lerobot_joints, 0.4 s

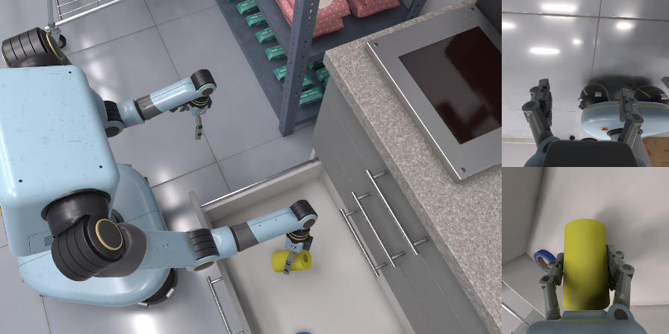R joints 49 2 55 -19 -96 46, 549 -344 80, -26 -36 -90, 67 60 -43, 67. L joints 29 0 92 0 -115 0, 432 241 111, -31 0 -95, 0 -100 0, 104. Torso joints 52. Camera 334 -520 1443, 16 36 -92, 92 -40 0
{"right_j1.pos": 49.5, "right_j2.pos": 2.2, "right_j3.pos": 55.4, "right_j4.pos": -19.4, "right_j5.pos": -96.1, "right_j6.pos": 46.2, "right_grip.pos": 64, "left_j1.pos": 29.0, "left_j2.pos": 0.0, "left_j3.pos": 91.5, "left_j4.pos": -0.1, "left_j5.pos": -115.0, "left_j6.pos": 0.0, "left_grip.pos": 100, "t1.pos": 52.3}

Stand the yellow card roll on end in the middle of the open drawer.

{"right_j1.pos": 49.2, "right_j2.pos": 1.1, "right_j3.pos": 55.2, "right_j4.pos": -28.3, "right_j5.pos": -91.3, "right_j6.pos": 61.6, "right_grip.pos": 59, "left_j1.pos": 29.0, "left_j2.pos": 0.0, "left_j3.pos": 91.5, "left_j4.pos": -0.1, "left_j5.pos": -114.9, "left_j6.pos": 0.0, "left_grip.pos": 100, "t1.pos": 52.4}
